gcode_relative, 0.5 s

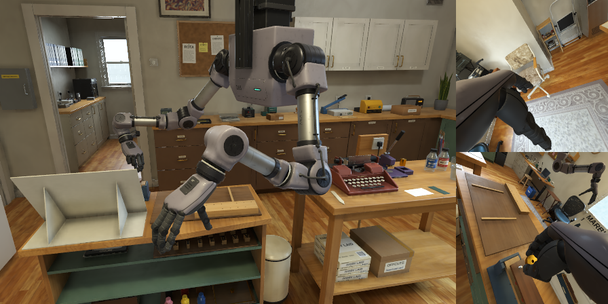R 423 -438 1007, 0 1 -100, -26 97 1, 17, tips 14 29 124, 22 59 126, 5 64 125, -12 43 55, -28 40 51. L 488 350 1126, 0 0 -100, -100 0 0, 96, tips 15 12 123, 26 -105 124, 5 -106 125, -16 -106 122, -40 -102 103. Base. Camera 666 854 1478, -48 -83 -30, -86 50 -1

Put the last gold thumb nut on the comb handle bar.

T1 G91 G1 X2.4 Y-1.5 Z-22.3 A0.2 B0.1 C2.3 S2.5
T1 M100 (middle) 0.0 -1.0 -1.0
